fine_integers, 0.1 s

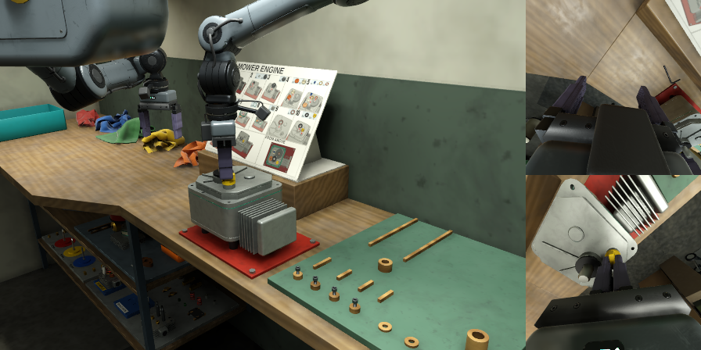R 345 -84 185, 0 0 -100, -90 -44 0, 9. L 590 230 193, 0 0 -100, 0 -100 0, 94. Base. Camera -513 -499 521, 88 34 -34, 34 -94 -4
34479,-8442,18532,-26608,16603,-3,878,59042,23007,19314,-31411,13,0,9400,0,0,0

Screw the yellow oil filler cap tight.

34565,-8720,18533,-22243,22114,-20,0,59015,22936,19253,-31418,10,3,9400,-5,-17,-4
